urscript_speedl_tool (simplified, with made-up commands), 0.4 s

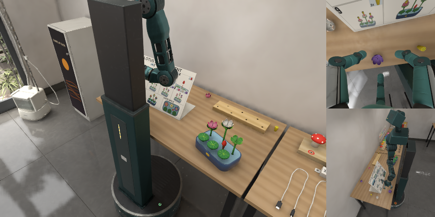R -215 730 1132, 5 100 -1, 17 -2 -98, 78, tips 0 -47 152, 41 24 153, -41 24 153. Base. Camera 845, 1 61 80, 100 -1 0

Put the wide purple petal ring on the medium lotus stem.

speedl(in_tool([-0.089, 0.029, 0.128, 0.05, -0.04, -0.61]), a=5)
rq_move(121)
set_thumb([0.000, 0.000, 0.000])
set_index([0.000, 0.000, 0.000])
set_middle([0.000, 0.000, 0.000])
set_base([0.000, 0.000, 0.000])
